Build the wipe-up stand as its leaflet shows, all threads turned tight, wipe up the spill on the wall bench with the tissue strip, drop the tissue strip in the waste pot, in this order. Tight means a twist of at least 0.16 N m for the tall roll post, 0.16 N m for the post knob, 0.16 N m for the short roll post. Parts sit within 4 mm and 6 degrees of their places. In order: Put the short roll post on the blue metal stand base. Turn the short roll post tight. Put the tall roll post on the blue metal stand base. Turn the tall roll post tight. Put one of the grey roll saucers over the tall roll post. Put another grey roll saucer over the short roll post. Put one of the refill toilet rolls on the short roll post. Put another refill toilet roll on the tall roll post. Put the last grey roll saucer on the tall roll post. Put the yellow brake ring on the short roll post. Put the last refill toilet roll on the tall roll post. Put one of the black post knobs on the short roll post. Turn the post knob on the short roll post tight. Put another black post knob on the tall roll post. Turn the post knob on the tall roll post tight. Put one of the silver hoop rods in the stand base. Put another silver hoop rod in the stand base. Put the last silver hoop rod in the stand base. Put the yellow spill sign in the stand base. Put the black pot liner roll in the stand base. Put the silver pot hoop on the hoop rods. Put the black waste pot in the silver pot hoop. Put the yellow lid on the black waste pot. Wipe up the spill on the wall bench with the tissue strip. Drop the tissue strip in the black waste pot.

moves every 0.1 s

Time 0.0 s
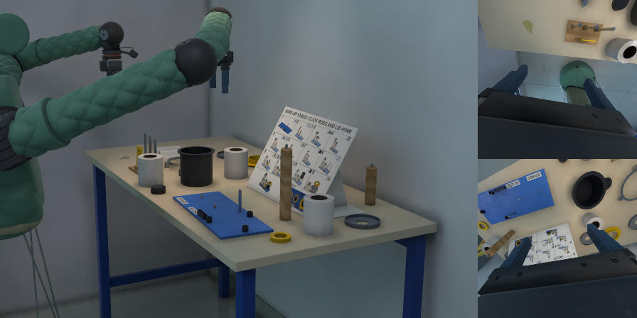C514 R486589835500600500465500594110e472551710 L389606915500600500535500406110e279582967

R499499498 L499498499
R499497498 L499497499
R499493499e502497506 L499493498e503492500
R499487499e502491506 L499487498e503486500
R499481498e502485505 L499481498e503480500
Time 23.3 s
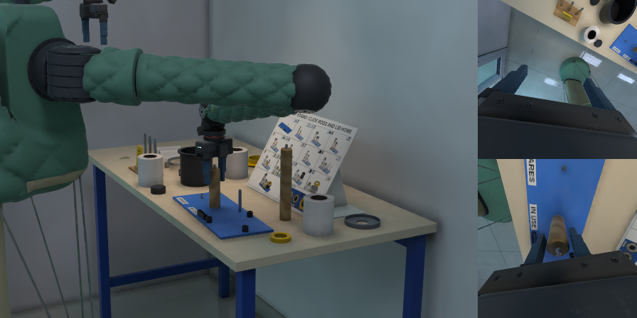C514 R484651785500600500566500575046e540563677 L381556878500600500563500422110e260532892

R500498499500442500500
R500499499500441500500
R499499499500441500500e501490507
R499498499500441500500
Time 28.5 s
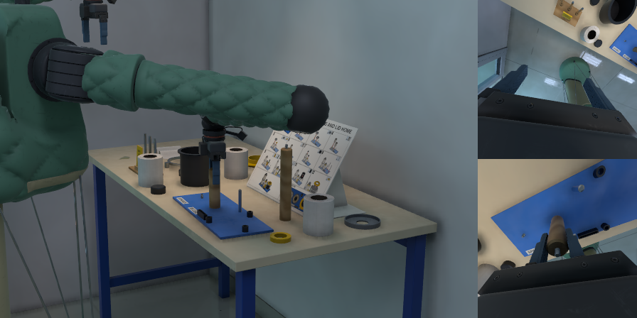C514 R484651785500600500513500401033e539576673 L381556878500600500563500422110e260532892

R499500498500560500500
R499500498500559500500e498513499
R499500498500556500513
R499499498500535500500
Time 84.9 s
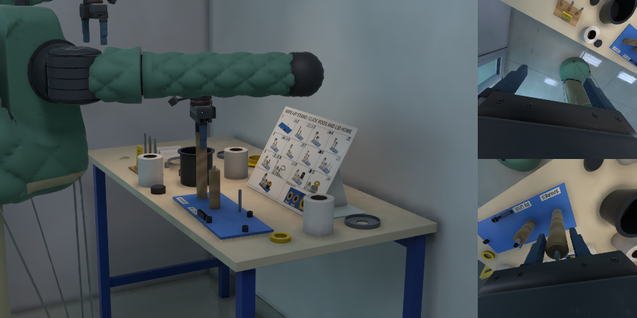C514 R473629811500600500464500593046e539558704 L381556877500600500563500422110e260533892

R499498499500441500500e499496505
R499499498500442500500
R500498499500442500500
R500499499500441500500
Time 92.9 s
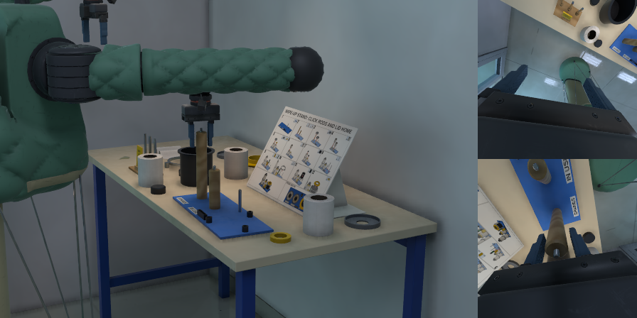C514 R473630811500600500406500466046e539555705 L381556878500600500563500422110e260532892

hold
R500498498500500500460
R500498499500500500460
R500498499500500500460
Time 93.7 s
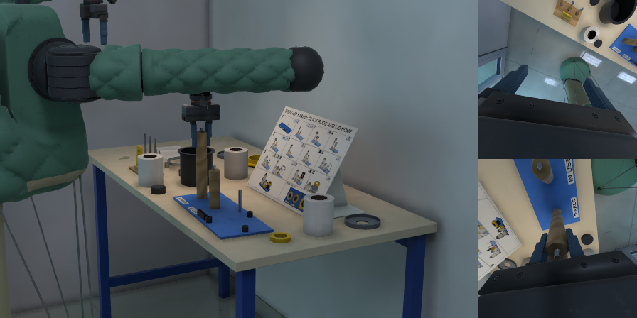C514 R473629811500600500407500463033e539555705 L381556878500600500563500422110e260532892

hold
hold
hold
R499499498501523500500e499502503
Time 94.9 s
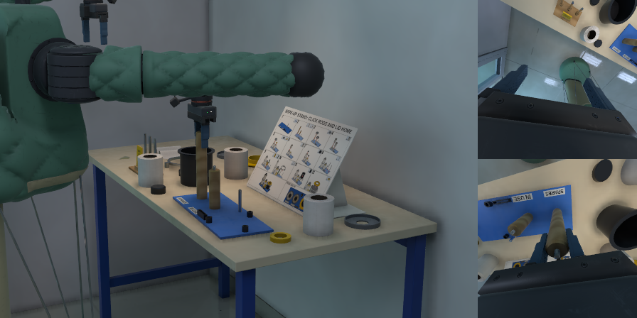C514 R474630811500600500462500593033e539558704 L381556877500600500563500422110e260532892

R498499499500558500500
R498499499500558500500
R497499499500559500500
R497499500500558500500e499508504
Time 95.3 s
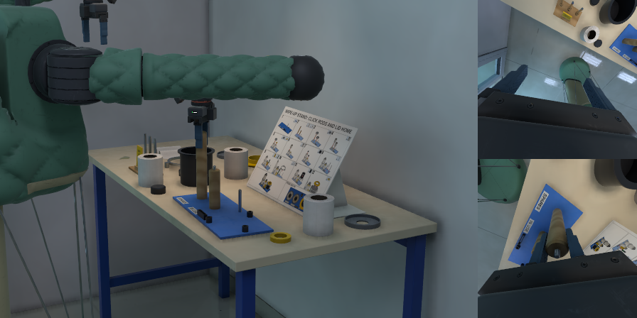C514 R474630810500600500543500590033e539561703 L381556877500600500563500422110e260533892

R498499500500558500500
R498499500500559500500e499507504
R498499500500559500500
R498499500500559500500
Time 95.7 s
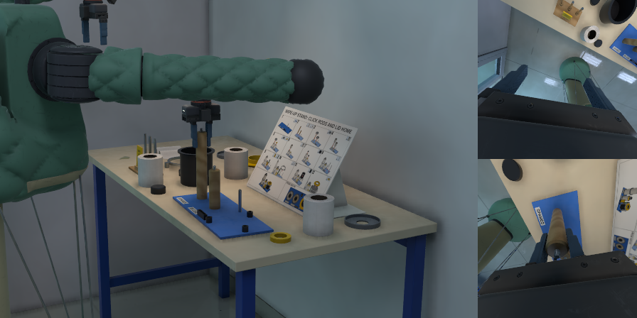C514 R473630810500600500595500530033e539563703 L381556877500600500563500422110e260532892

R498499501500558500500e499508504
R498499501500558500500
R499499501500559500500e499507504
R499499501500559500500
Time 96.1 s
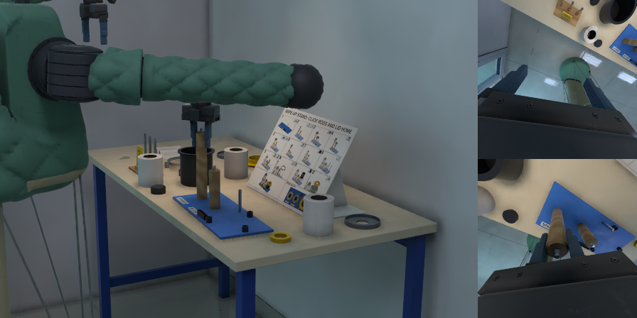C514 R473630810500600500587500450033e539566703 L381556877500600500563500422110e260532892

R499499501500559500500
R499499500501559500500e499510501
R499499500501555500500
R498499499500537500500
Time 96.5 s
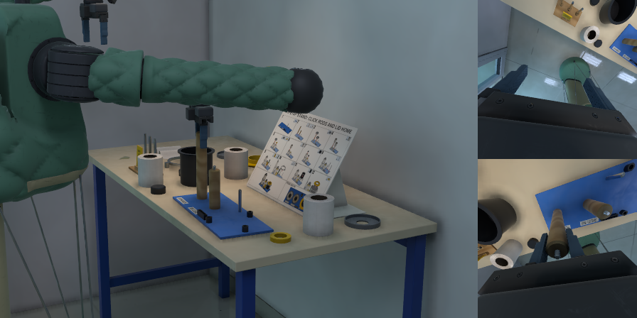C514 R473630811501600500525500403033e538569703 L381556878500600500563500422110e260532892

hold
R499499500
hold
R499499500500502500517
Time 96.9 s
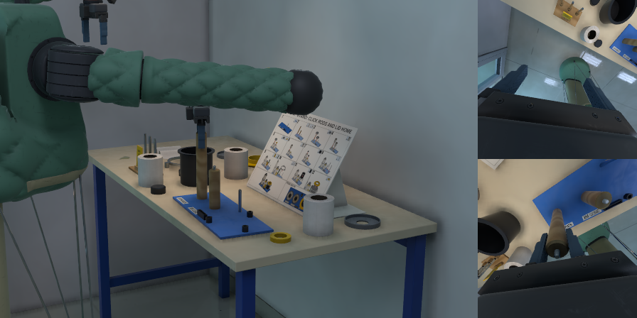C514 R473630811500600500513500401033e538569703 L381556878500600500563500422110e260532892

hold
hold
hold
R500499499
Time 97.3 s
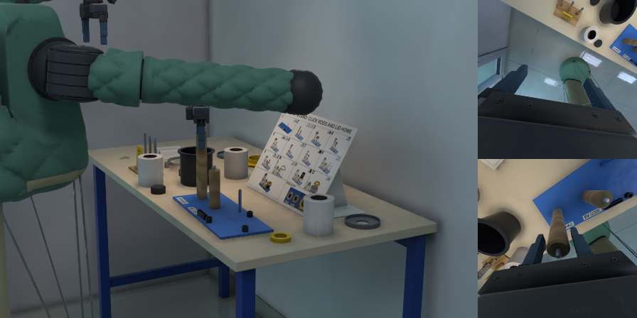C514 R473630811500600500511500401050e538570703 L381556878500600500563500422110e260532892

hold
hold
hold
R500488498 L507506503499503501500e511497505
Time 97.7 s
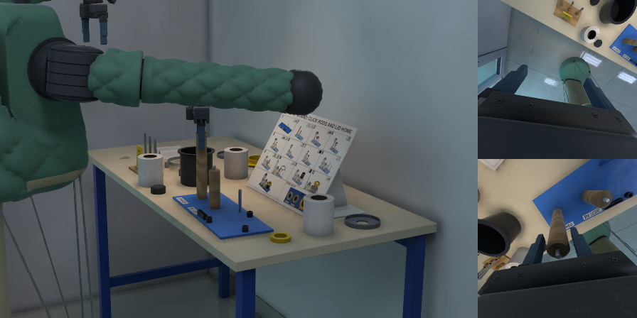C514 R473630811500600500511500401050e538570703 L381556877500600500563500422110e260532892

R500475498e501487502 L515514509498507503500e519496510
R501462499e501479502 L524522515497510504500e528488512
R503458497500500500512e501478499 L529527518497512505500e533479512
R515467485500499500500e503484483 L533531521497514506500
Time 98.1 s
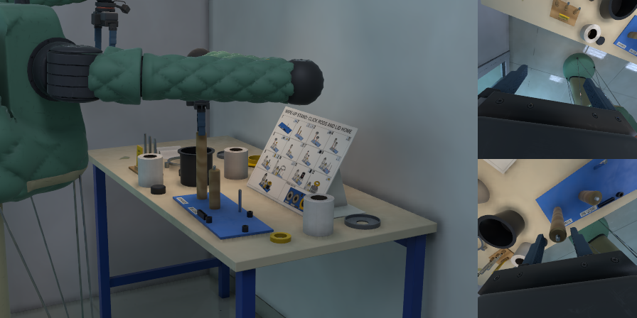C514 R474617811501600500511500401050e539562703 L390565884494600496552500415110e269527896

R528482473500497500523 L535532522497515506500
R538497465500497500500 L536533522498515507500
R540508464500497501512 L536532523498515507500e554480514
R539514465500497500500 L535532524498515507500e556483513
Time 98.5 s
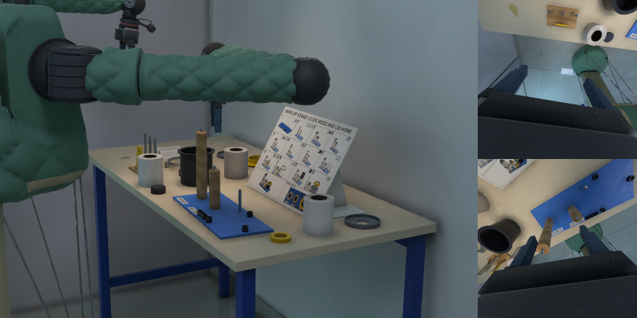C514 R487614799500600500515500401085e540561684 L405579893483598494533500406110e288519901

R539516465500496500511 L534533526499516507500e560487512
R539516465500497500500 L534534526499516507500e562492511
R539517465500497500512 L535534526499516507500e565494509
R539516465500497500500 L536533525500515507500e566499508
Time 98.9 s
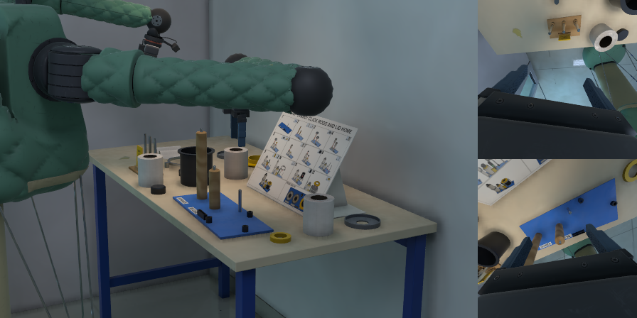C514 R504622785500600500519500402108e539563663 L419593905471596496511499401110e310515905

R539516465500497500500 L535532524501515507500e566503506
R540516465500497499500 L535532525501516507500e568504503
R539516465500497499500 L536532526501516507500e567511502
R538516465500497500500 L536532527502516507500e562527504
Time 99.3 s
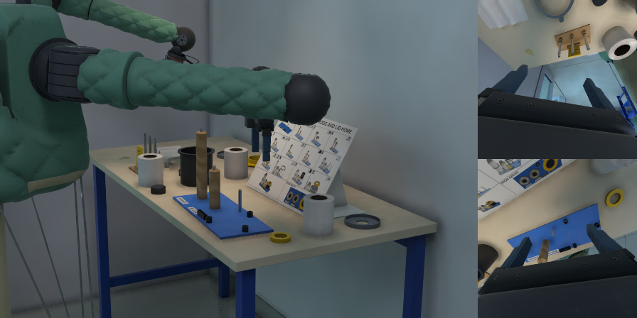C514 R520629771500600500524500403108e535564645 L434607916461592503489499401110e335517907

R538516466500497500500 L535533527503515507500
R539516465500496499500 L535534528503515507500
R538515466500497499500 L536531527503516506500
R537515466500497500500e491501478 L535531527503516506500e562521490
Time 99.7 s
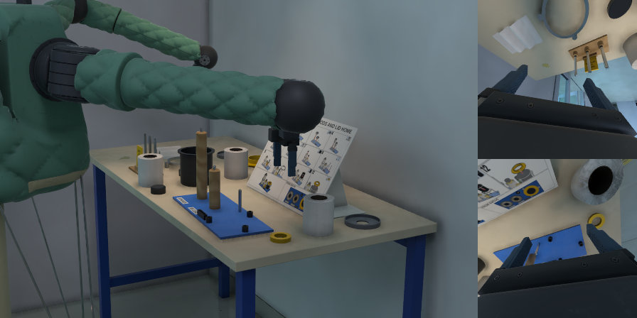C514 R537636757500600500529500404108e530566631 L449622927454587515468499405110e356527907

R538516466500497500500e491500481 L536532528504516507500e564525487
R536515469500497500500 L537532529505516507500e557537488
R531513473500497499500 L536532528505516506500e552543488
R524509479 L535533529505516505500e554539484
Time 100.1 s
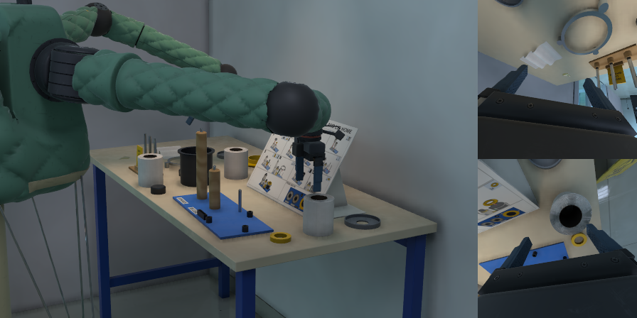C514 R552643744499600500533500406108e525565622 L465636938450581530448499415110e377538903

R517506483500499499500 L536531529505516505500e552541481
R511503489500499500500 L536530529506515505500e550548479
R507501493e502505505 L536532529506515505500e550551476
R503499497e503502506 L535528527506515504500e544551475
